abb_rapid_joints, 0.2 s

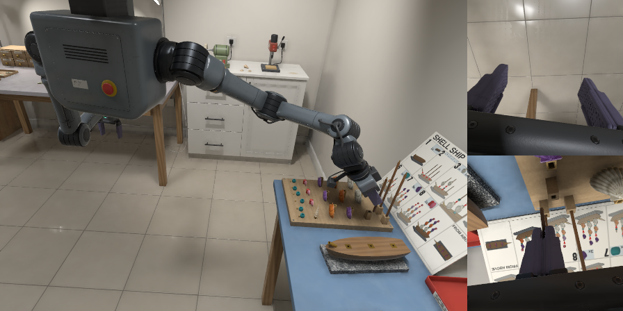R joints 51 40 107 87 56 -58 -117, 41 -870 877, 15 -63 -77, 97 24 -1, 4. L joints 0 2 15 99 10 -99 -25, 417 370 711, 0 0 -100, 0 100 0, 94. Torso joints 387. Base. Camera -758 -571 1430, 84 18 -51, 25 -97 6
T_ROB_R: MoveAbsJ [50.7,39.5,107.4,86.7,56.4,-57.7,-116.8], vmax, fine, tool0;
T_ROB_R: g_MoveTo 3.8;
T_ROB_L: MoveAbsJ [0.0,1.6,15.1,99.0,9.7,-99.5,-24.6], vmax, fine, tool0;
T_ROB_L: g_MoveTo 94.0;
Set_torso [386.6];
Set_base [0.0,0.0,0.0];

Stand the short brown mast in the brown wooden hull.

T_ROB_R: MoveAbsJ [44.6,46.3,111.2,81.3,59.9,-62.1,-121.8], vmax, fine, tool0;
T_ROB_R: g_MoveTo 0.1;
T_ROB_L: MoveAbsJ [0.0,1.6,15.1,98.8,9.7,-99.4,-24.6], vmax, fine, tool0;
